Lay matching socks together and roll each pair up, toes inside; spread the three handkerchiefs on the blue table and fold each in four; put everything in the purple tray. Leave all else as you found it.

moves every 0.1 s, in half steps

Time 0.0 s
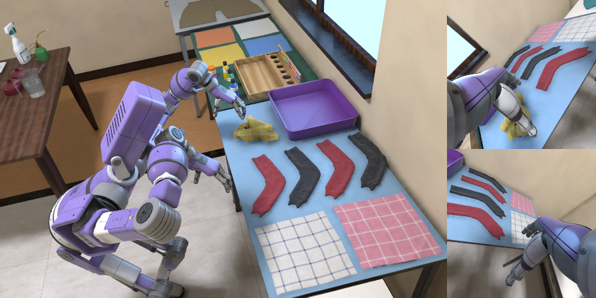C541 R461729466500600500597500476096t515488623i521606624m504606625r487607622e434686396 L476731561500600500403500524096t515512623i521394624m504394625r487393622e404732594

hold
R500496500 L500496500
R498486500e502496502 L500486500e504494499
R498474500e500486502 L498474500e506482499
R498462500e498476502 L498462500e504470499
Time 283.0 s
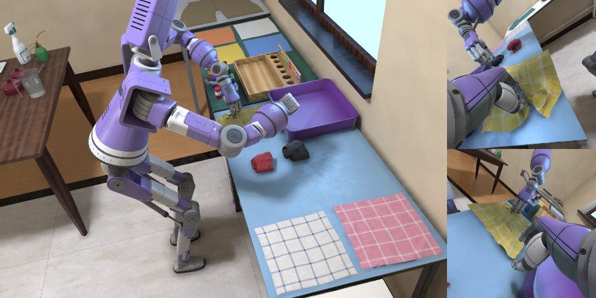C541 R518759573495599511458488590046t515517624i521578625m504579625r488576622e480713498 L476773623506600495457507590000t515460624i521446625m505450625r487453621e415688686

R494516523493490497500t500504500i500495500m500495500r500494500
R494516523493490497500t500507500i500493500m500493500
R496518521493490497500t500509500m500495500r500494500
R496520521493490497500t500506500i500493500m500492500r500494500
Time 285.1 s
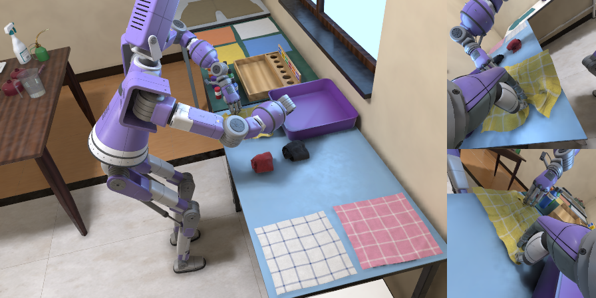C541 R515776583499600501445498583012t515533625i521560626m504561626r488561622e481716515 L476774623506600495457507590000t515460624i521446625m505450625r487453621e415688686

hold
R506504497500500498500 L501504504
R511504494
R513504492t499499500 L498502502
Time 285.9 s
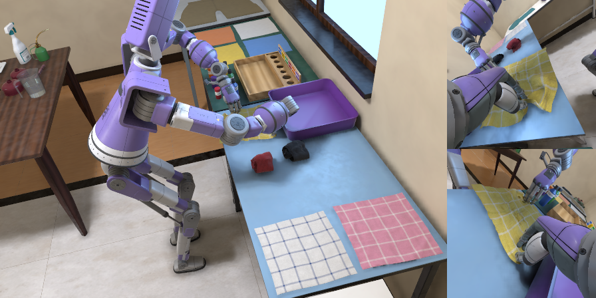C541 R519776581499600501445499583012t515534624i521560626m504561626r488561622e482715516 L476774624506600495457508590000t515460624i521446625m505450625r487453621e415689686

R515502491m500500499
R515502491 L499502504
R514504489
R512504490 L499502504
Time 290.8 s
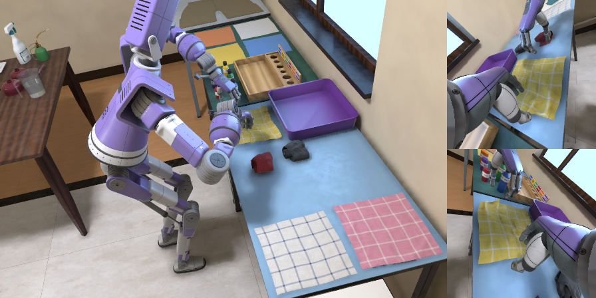C541 R485760569500600502547499588052t515514625i521580625m504581625r487581622e462718473 L471758623503600498420503559051t514486624i521420626m504420626r487420621e402683689

B462500500
B457500500
B463500499
B479500499
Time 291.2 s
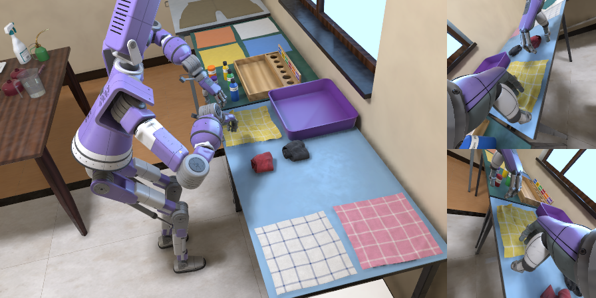C541 R468759566501600502547498588052t515514625i521580625m504581625r487581622e447718470 L454757619504600498420504559051t514486624i521420626m504420626r487420621e387683686

hold
hold
hold
hold
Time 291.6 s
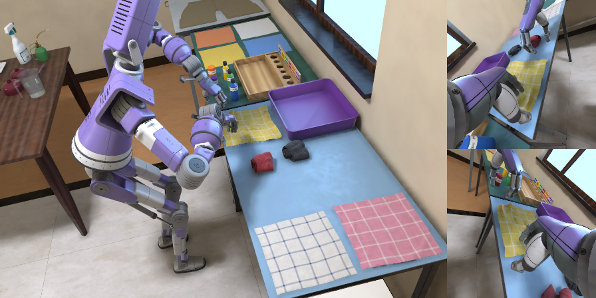C541 R469759566501600502547498588052t515514625i521580625m504581625r487581622e446718469 L455758619503600498420504559051t514486624i521420626m504420626r487420621e386683685

hold
hold
hold
R500500502502502498500 L502500498500498498500
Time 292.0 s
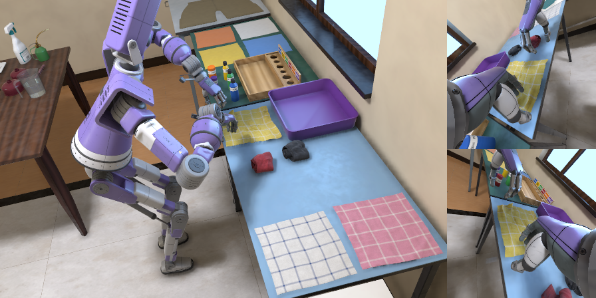C541 R469759566501600502548498588052t515514625i521580625m504581625r487581622e446718470 L455758619503600498420504559051t514486624i521420626m504420626r487420621e386683685

R498500502504506497500 L501500496499494496500t501501500m500499500r501499500
R497500507505512495500 L503502493499488494500
R495502509507518493500t500499500r500501500 L505504491497484492500i500499500r500499500
R494506511506520491500 L504506487496482489500t500501500
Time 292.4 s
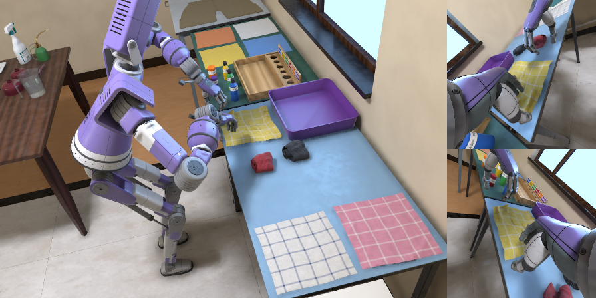C541 R468759567505600506556493583052t515513625i521580625m504581625r487581622e444720470 L456758618508600497415508552052t515487624i521420626m504419626r488419621e386685685

R495508509506522491500i500501500m500501500 L504506487496480489500
R495508509508522490500 L504510489496478489500
R497508509508522490500t500499500 L504510489496480489500t500501500m500499500r500499500
R495510509508522490500 L504512489496480487500
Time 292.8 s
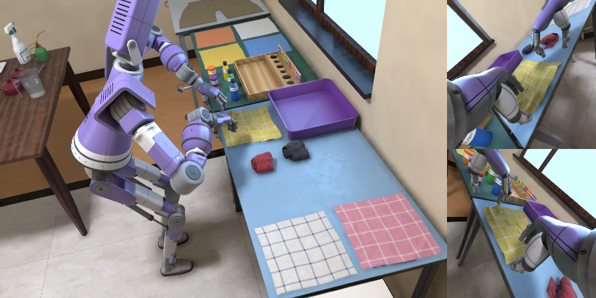C541 R468761569513599510567484572054t515513625i521581625m504581625r487582622e439727472 L457760615517599496409517539054t515488624i521419626m504419626r487418621e386690685

R495512509508520490500i500501500r500501500 L503514491496480489500i500499500
R495516507508520488500 L503516491496480489500
R497516507508522488500m500501500 L503518493498478488500t500501500r500499500
R497518505508522490500 L503520493498480488500
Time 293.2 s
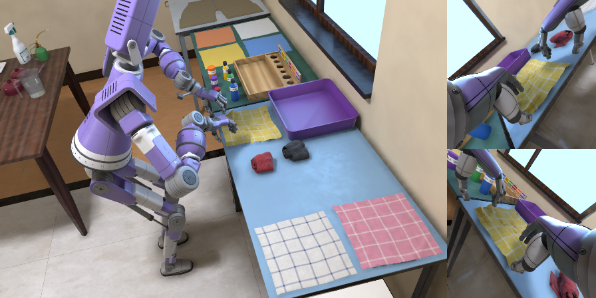C541 R467764571522597513576475560055t515512625i521582625m504582625r487582622e433734474 L458763614525597497406525524055t515488624i521418626m504418625r487418621e387696683

R497518505508522490500t500499500 L503520493496480489500m500499500
R497520505506520491500 L501520494496480487500
R497520505506520491500i500501500r500501500 L499522494496480489500i500499500
R496522503508522490500e468526516 L499524496496480489500e514536485
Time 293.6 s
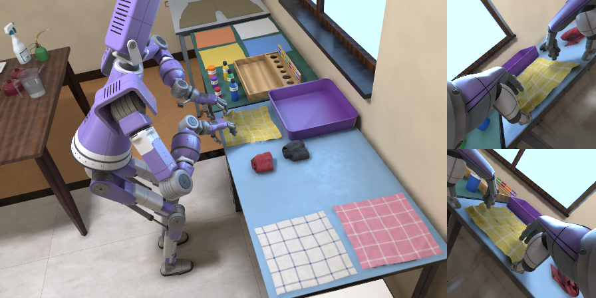C541 R467768572530594515582467547056t515511625i521582625m504582625r487583622e426740478 L459768613534594498406534510056t515489624i521418626m504418625r487417621e389703681

R496522503508522490500e468522516 L499524496496480489500e515534483
R498524502506518491500e470520515 L500526498498482490500
R498526500507516493500 L500528498499484492500
R498532500 L500532500
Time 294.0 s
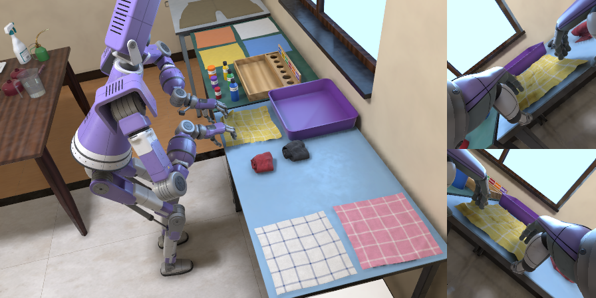C541 R467773572537592515585460534056t515511625i521583625m504582625r487583622e420745481 L459773612540592501408540498056t515489624i521418626m504418625r487417621e391710678

R500536500502504498500 L500534500500496498500
R500530500 L500530500
R500520500 L500520500
R500510500 L500510500
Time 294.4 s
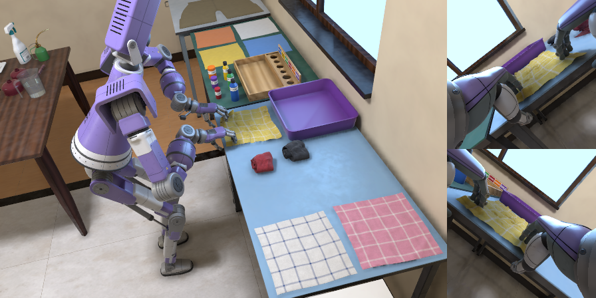C541 R467778572538591515585459533056t515511625i521583625m504582625r487583622e417746481 L459778612540591501409540497056t515489624i521418626m504418625r487417621e391714676

hold
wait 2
R500502500 L500502500
R500504500 L500504500500502500500
R500506500498498500500 L498506500
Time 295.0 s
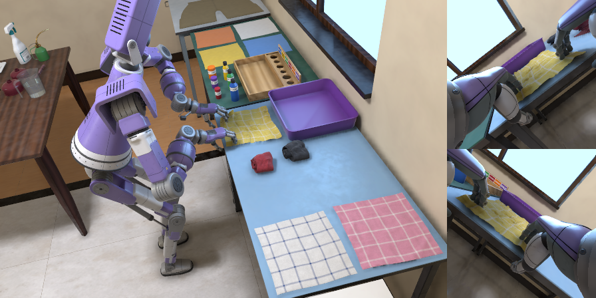C541 R467779572538591515585459533056t515511625i521583625m504582625r487583622e417746481 L459779612540591501409540497056t515489624i521418626m504418625r487417621e391714676

R498506500r500499500 L498506500t500499500r500501500
R496502501t500504500i500497500m500499500r500494500 L496504499i500501500m500501500
R492500499t500502500i500498500m500498500r500498500 L493500497t500498500i500502500m500503500r500502500
R489498498t500503500i500498500r500495500 L489498498t500496500m500501500r500505500
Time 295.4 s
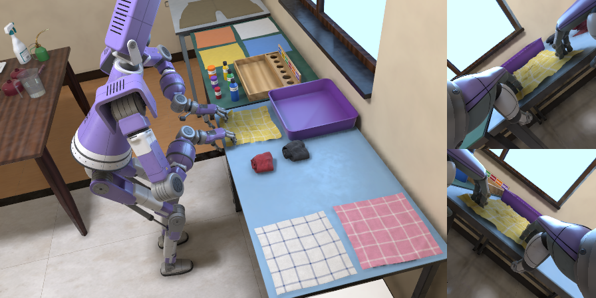C541 R466779572538591515585460535053t515513625i521581625m504582625r487579622e417746481 L458779612540591501409540498055t515488624i521418626m504418625r487418621e391714676

R489498498t501509499i500494500m500496500r500496500 L489498498t500490499i500505499m500503499r500505500
R489498498t500501500i500499500m500499500r500498500 L489500498t500499500i500501500m500501500r500503500
R489500498t500507499i500495500m500497500r500496500 L489500498t500493499i500505499m500504499r500504500
R489500498t500498500i500499500r500501500 L489500498t500502500i500502500m500502500r500501500
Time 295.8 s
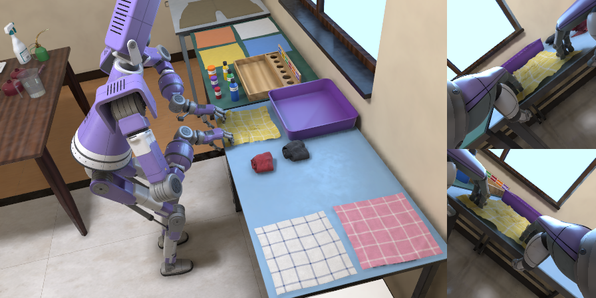C541 R464779572538591515585460535046t515518624i521578625m504579625r487577622e415746480 L456779612540591501409540498046t515482624i521421625m504421625r487423621e390714676

R489498498t500501500i500497500m500497500r500499500 L489498496t500497500m500501500r500503500
R490498500t500502500m500499500r500496500e500500498 L489498496t501491499i500505500m500502500r500503500
R490498500t500507499i500496499m500498499e502500498 L489498498t500499500i500503500m500504500r500502500
R489498498t500501500i500499500m500499500r500498500 L489500498t500497500i500503500m500502500r500503500
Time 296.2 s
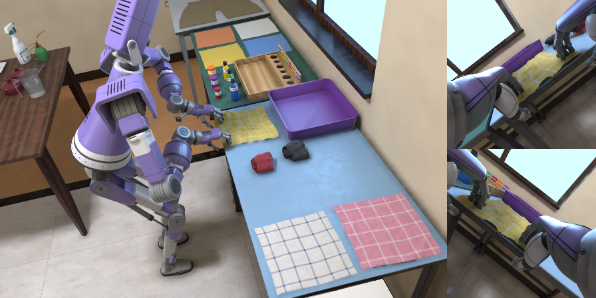C541 R462779571538591515585460534040t515521624i521575625m504576625r487573622e415746480 L454779611540591501409540498036t516476623i521426625m504424625r487426621e389715676

R489500498t500505500i500496500m500497500r500497500 L489500498t499502501r500501500
R489500498t500499501i500499501m500499501r500501500 L489498498r500503500
R490498500t500502500i500499500m500499500r500498500 L489498498t500493499i500504500m500502500r500504500
R494498499t500498500m500498500r500501500 Lt500501500i500499500m500500501r500501500
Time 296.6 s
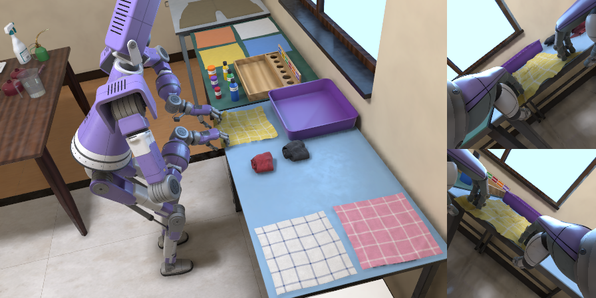C541 R460779571538591515585459534035t515523624i521572626m504574625r487572622e414746479 L452779611540591501409540498037t515478624i521427625m504425625r487428621e388715676

Lt501494499i500503500m500502500r500502500
L500500500t500504501i500499500m500502500r500497500
hold
hold
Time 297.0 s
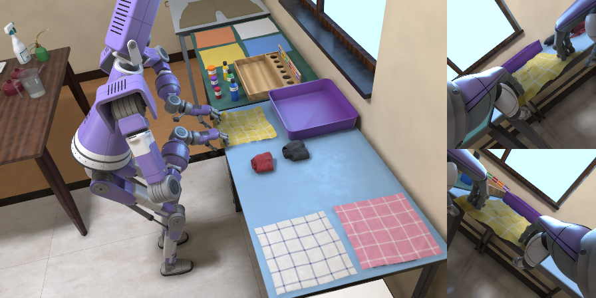C541 R459778571538591515585460534036t515522624i521572625m504573625r487572622e413746479 L451779610540591501409540498035t515477625i521428625m504428625r487427621e388715676

hold
hold
R500496500502502500500 L502492500
R504490501 L504486501500500498500e507492503
R513492504 L511488502
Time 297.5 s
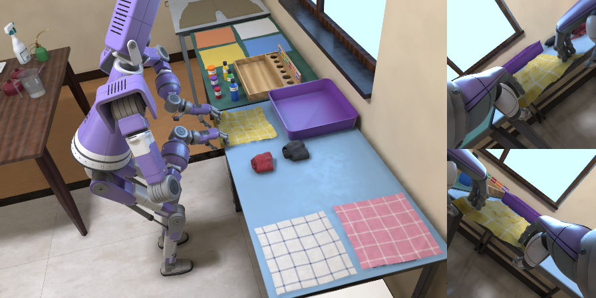C541 R460777571538591515585459533036t515522624i521572625m504572625r487572622e413746479 L452777611541591501409541498035t515478625i521428625m504428625r487427621e388714676

R521496504 L515496503
R515504503 L513504502
R506508501 L506508501
R500510500 L502512500
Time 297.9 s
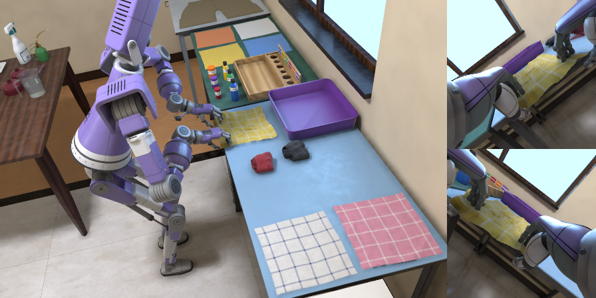C541 R463778572538591515585459533036t515522624i521572625m504572625r487572622e415746480 L454778611541591501409541498035t515478625i521428625m504428625r487427621e389714676

R500508500 L500512500
R500506500
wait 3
Rm501499500 L502502500
L500502500m500501500
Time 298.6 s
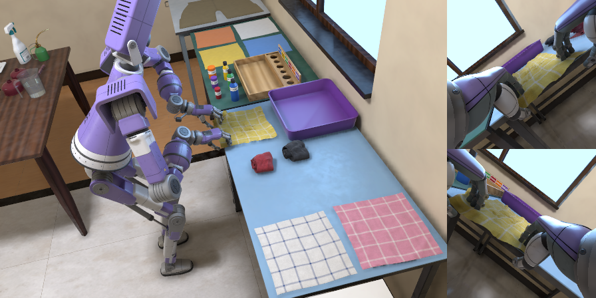C541 R463779572538591515585459533036t515522624i521572625m504573625r487572622e414747480 L454779611541591501409541498035t515478625i521428625m504428625r487427621e389715676

R496502499 L496502499
R492502499 L494502499
R489502498 L492502499
R489502498 L492502499
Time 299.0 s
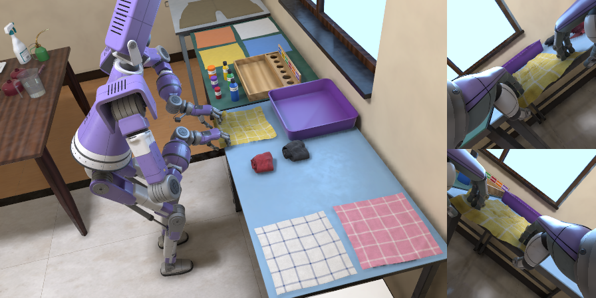C541 R461779571538591515585459533036t515522624i521572625m505573625r487572622e414747480 L453779611541591501409541498036t515478625i521428625m504427625r487427621e389715676

R491504497m499498500 L492502499
R491502497 L491502497
R491502497 L491502497m501502500
R492502499m500497500
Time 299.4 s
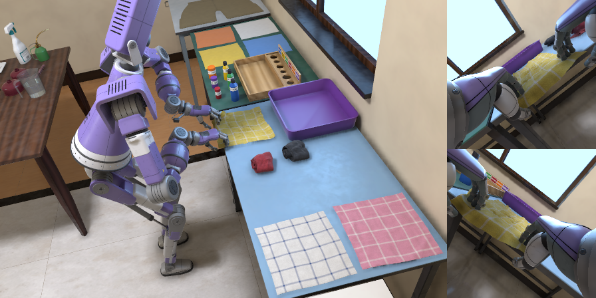C541 R459779571538591515585459533036t515522624i521572625m504573625r487572622e412747479 L451779610541591501409541498036t515478625i521428625m504427625r487427621e388715676

Lm501503500
Rm500496500
Lm500503500
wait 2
R500504498500500500500m501497499r500501500 L502502502t500502500i500499500m499502500r500499500
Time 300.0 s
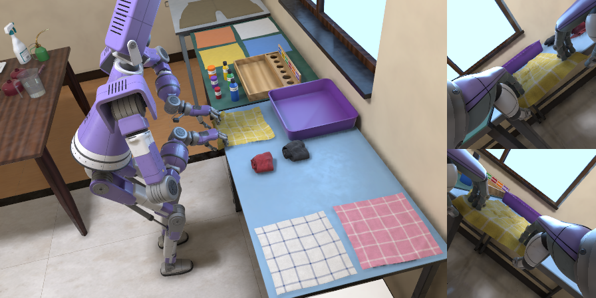C541 R459779571538591515585459533036t515522624i521572625m503573626r487572622e412747479 L451779610542591501409542498036t515478625i521428625m505427626r487427621e388715676

R500506498500500498500t500499500i500501500m501498499r500502500 L504504501t500503500i500498500m499501500r500498500
R500506500502500498500 L507504503500498500500i500497500m499500500r500498500
R500506500502500498500t500498500i500501500m500499500 L507504503i500498500m500499500r500498500
R502506500502500498500i500501500m500499500 L509506503t500502500i500498500m500497500r500498500
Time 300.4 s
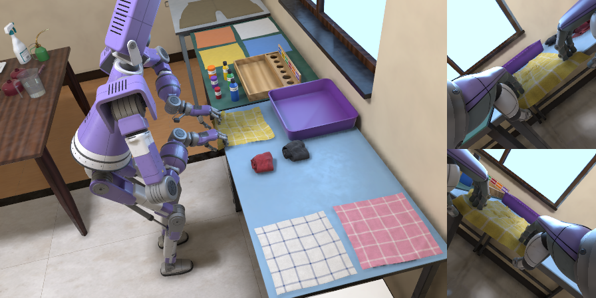C541 R459779571540590516584457533037t515521624i521573625m504573625r487574622e411747479 L452779611542591501409542497039t515481625i521425625m504427625r487425621e388715676

R502506500501500496500m501500500 L509506503500500498500m500497500
R502508498503500491500m501500500 L506506501501500492500m500497501
R500508498504500489500m500501500 L504508501500500486500
R500508500506500487500m499501501 L502508500501500482500
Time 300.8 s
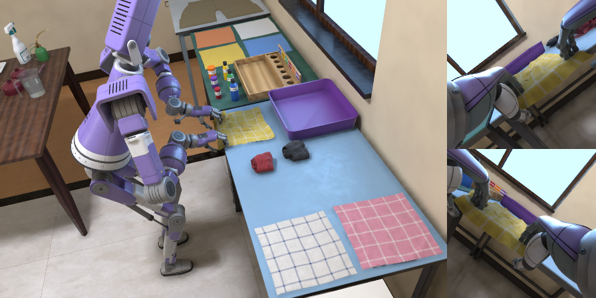C541 R459780571546587518581451532039t515520624i521574625m505573625r487574622e410747478 L453780611547588502412547497043t515482625i521424625m504424625r487424621e388717675

R500508500505500485500 L500508500501500482500t500499500i500501500r500501500
R500508500505500485500 L500508500501500482500
R500508500506500487500 L500506500501500482500m500501500
R500506500505500491500 L500504500500500488500
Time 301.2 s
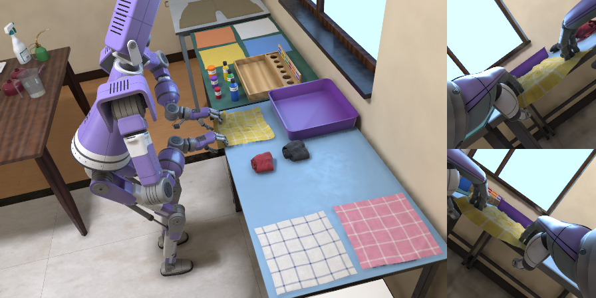C541 R459780571554581521575442530040t515520624i521574625m504575625r487574622e407747478 L453781611558581502419558497042t515481625i521425625m504423626r487425621e386720673

Lm500502500
hold
Rm500498500
Rt500502500i500498500m500497500r500499500 L502502500t500498499i500502500m500503499r500502500
R504502501t500504500m500498500r500495500 L502502500501500494500t500495499m500502499r500506500
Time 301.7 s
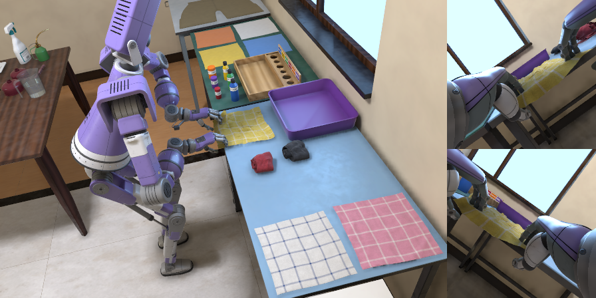C541 R459781571556580522574440530040t515520624i521574625m504575626r487574622e407747478 L453781611560580502420560497041t515481625i521425625m504424626r487425621e386721673

R504500501500500502500t500502500m500497500r500497500 L504504501500502486500t500498500m500503500r500502500
R506500501t500503500i500498500r500495500 L504504501499502482500t500498500i500501500m500501500r500504500
R506500501t501510498i500494499m500495499 L504504499499500482500t501490498i500506499m500503499r500503500e506512489
R506500501t500502500i500496500r500499500 L504502499501500482500t500497500i500504500m500505500r500502500
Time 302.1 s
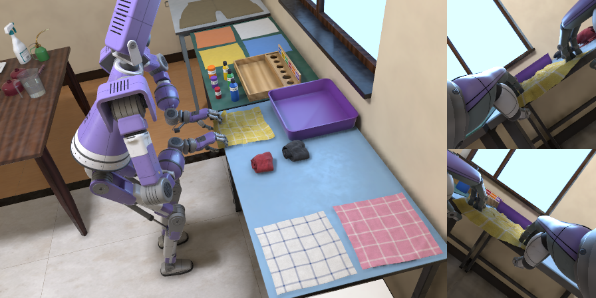C541 R460780571556580522574440530033t515525624i521572625m504573626r487569622e407747478 L455781611568573502427568498034t515476624i521428625m504427625r487430621e386723671

R504500501t500506499i500496499r500498500 L504502499501500484500t500496500m500502500r500502500
R504498501500500502500t499497501i500499500m500498500r500499500 L502500500501500496500t501488497i499508498m500505499r500503500
R504498501499500504500t499502500i500496500m500495500r500497500 L502494500499500508500t502474491i499515496m500508497r500504500
R504496501499500506500t500501501 L502492500499500516500t503473490i499517495m500509497
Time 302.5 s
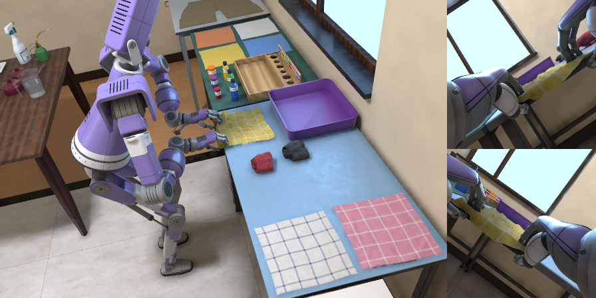C541 R460780571555581522575441530027t515528624i521569625m504570625r487567622e408747478 L455781611572569502431572498020t516467622i521433624m504431624r487433621e387724670

R504496501499500504500t500503500m500495500r500496500 L502494500499500518500t502483494m500507499r500503500
R506498501497500505500t500503500i500496500m500495500 L504494501501500516500t500492497i500508498m500503500r500503500
R507498503497500505500t500504500i500496500m500495500r500495500 L506496501501500516500t499498500i500504500m500501501r500504500
R507496503497500509500i500496500m500495500 L504494501499500518500t499503501i501500501r500504500
